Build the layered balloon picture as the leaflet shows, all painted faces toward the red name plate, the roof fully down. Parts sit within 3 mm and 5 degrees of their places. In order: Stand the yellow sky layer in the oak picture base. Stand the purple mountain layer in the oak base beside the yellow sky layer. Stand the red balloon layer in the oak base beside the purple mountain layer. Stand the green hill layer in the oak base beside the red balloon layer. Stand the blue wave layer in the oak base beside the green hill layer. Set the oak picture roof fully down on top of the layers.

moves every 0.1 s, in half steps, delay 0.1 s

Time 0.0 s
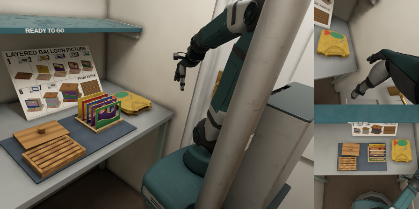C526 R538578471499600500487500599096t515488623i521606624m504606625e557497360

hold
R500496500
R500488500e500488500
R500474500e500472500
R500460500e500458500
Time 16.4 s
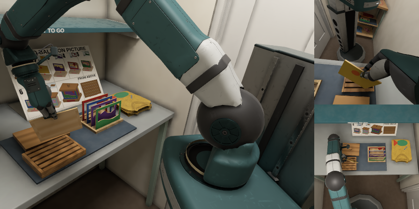C526 R432588389513590541546531417000t515539625i516554626m506545564e478489358

R518514467471466482500
R516514471474470485500
R512510479479478488500
R506508485487486492500
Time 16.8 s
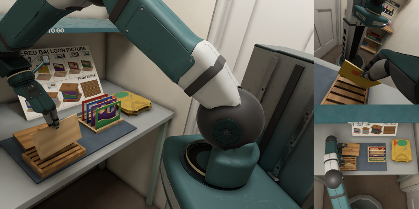C526 R436591380517596523572504431000t515539625i516554626m506545564e474493357

R504504495494494495500
hold
Rt502508497i501493498
hold
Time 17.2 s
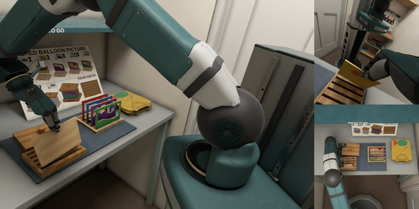C526 R438592378519596518576497435000t515539625i516554626m506545564e473495357

hold
R504502505499500506500
R506506511499498508500
R506508508
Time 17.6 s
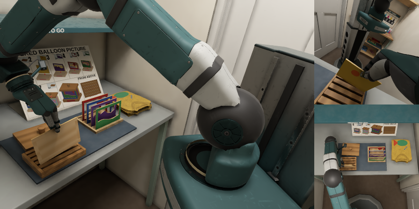C526 R438592378519596518576497435000t516540624i516554626m506545564e473495357

R502510503500500503500
R499510498
R499510498
R500510500
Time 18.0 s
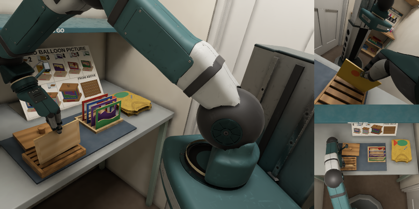C526 R438595380515597518577500436000t516540624i516554626m506545564e474494358

R500510500
R500506500
hold
hold
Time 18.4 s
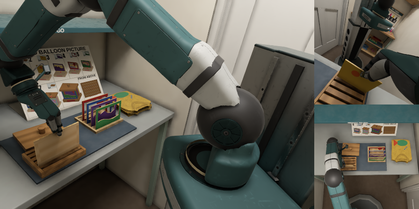C526 R438596380515597518577500436000t516540624i516554626m506545564e473495358

R500496500499500498500
R501490502498498497500
R501490504495498496500
R501494504495498496500
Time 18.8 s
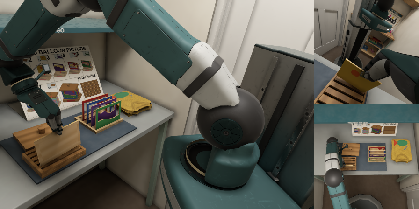C526 R438595380516597517577498436000t516540624i516554626m506545564e473495358

R501498504494498495500
R501498504494498495500
R501496504495498496500t500507498i501491497
R502498503495498496500
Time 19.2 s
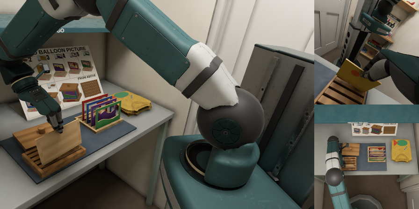C526 R439595381519597514578493438000t516540624i516554626m506545564e472497359

R502498503495498496500
R501498504496498495500
R500498503498500497500
hold
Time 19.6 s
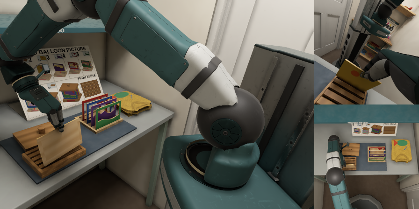C526 R439594381521597511579489439000t515539625i516554626m506545564e472499360

hold
R494498489506502498500
R488496481510506497500
R491498484510504497500
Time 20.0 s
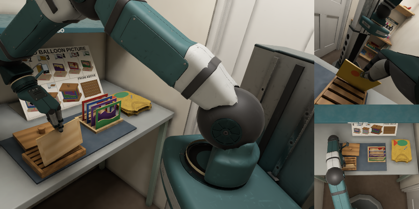C526 R438594380523597512578489438000t515539625i516554626m506545564e471499360

R496502495504502499500
R501506502
R501510502
R500512500
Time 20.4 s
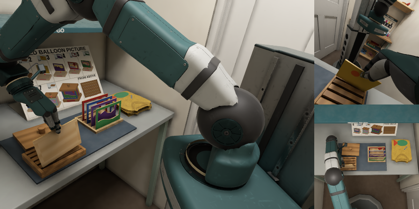C526 R438595379524596515577491436000t515539625i516554626m506545564e470500359

R500510500
hold
hold
hold
R495502494502500499500
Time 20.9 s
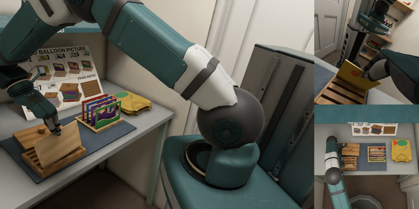C526 R438596379524596515577491436000t515539625i516554626m506545564e470501359

R490504487505502496500
R492508489
R499508498
R506508508498500501500
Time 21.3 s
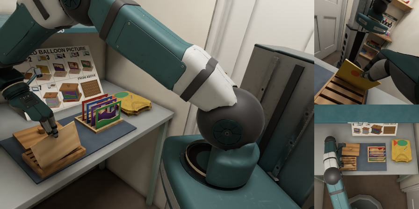C526 R436597377526595517576491436000t515539625i516554626m506545564e469502358

R510508513497500502500
R511510514495500504500
R511510514495500504500
R510510513
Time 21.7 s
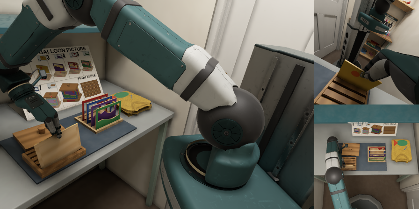C526 R438599379524596515576491436000t515539625i516554626m506545564e469502359

R507508510497500502500
R505506506
hold
hold
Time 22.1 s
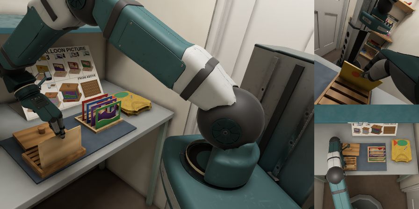C526 R440601382523597513576490436000t515539625i516554626m506545564e470502361

hold
hold
R497500500496500491500t501506498i501494498
R494500502491500482500t500502499i500498499
R492502503488500474500t500499500i500501500
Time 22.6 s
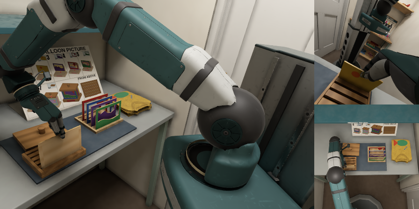C526 R439600382527596511576486436000t515539625i516554626m506545564e469504361

R492498503487500472500t500497500i500503500
R497486502490500480500t500495500i499504500
R500472500t500499500i500501500
R501464502503502500500t500496500i499505500m500500502
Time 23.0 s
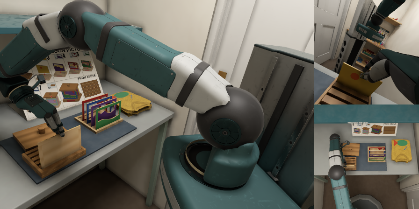C526 R439599382541591504573470438000t515536625i516557626m506545564e465516363

R504464505510506503500t500498500m500499505
R506470518522516506500i500503500m500500504
R512478529536528511500i500501500m500499506
R513484538545538514500m500499505
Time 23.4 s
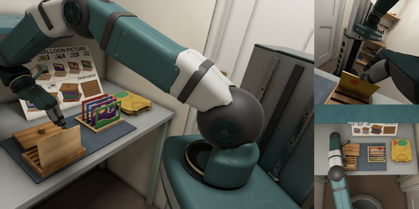C526 R439592385539592511568479430004t515533625i516560626m506545568e467509363

R514488542548542514500
R512492543545546514500m500500502
R514494545544548515500m500500502
R515496544542550516500
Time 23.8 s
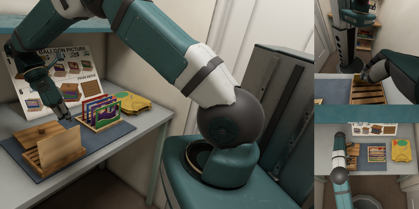C526 R442590393536589527548508412003t515533624i516560626m506543573e474498365

R514496545540552517500
R512498546538554517500
R512498546536554518500
R514498545534556519500
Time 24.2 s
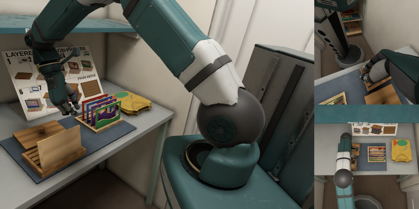C526 R445589404539583540506541409003t515533625i516560626m506543574e482490367

R512498546532556519500
R512500546530556520500
R512500546528556521500
R512500546527558522500
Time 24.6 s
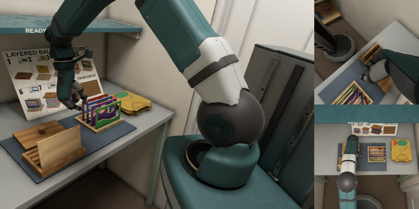C526 R447589412544580541470556423003t515533625i516560626m506543574e489484369

R513500548525560524500
R513502548524558525500
R513502548522558526500
R513502548520558527500
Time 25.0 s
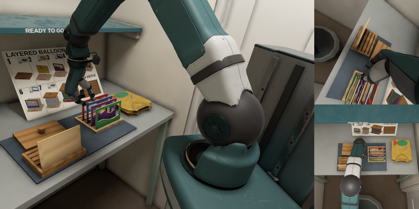C526 R450590421548580536434560454003t515533625i516560626m506543574e496480370

R513504548519556528500
R513506548518556531500
R514508549517556532500
R516510548515556534500
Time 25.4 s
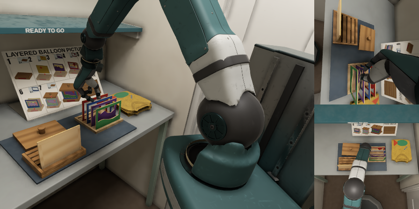C526 R452591431544585528412548494003t515533625i516560626m506543574e501477371

R517510550515554536500
R517512550516554538500
R517512550514552539500
R515514544512546536500
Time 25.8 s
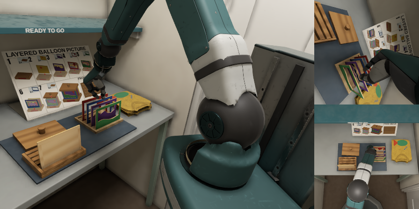C526 R455593442529593521410519539003t515533625i516560626m506543574e505476373

R514514539510538533500
R512510529508528524500
R509506518506518518500
R504504509
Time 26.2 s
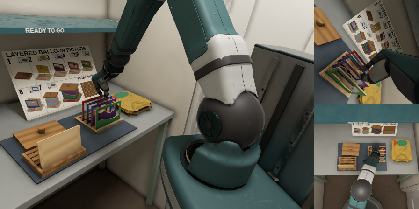C526 R457596450514597521420499560003t515533625i516560626m506543574e507477377

hold
R501500502500500500500
hold
R502502499
R502512499
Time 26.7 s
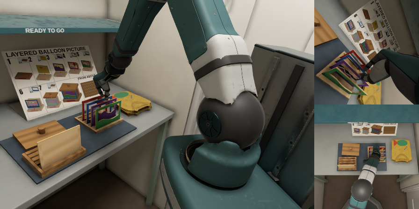C526 R457596450512597521422496562003t515533625i516560626m506543574e508477377

R502524499
R501528502
R501526502
R500522500
